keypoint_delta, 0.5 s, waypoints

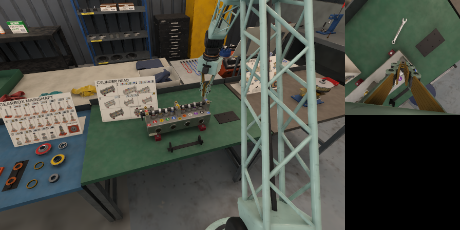R 214 593 847, 0 100 0, 84 0 -55, 12. Base. Head -16 43. Camera 1621, 0 68 73, 100 0 0

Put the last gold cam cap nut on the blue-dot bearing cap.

R505505507510500494491500507 B500500500
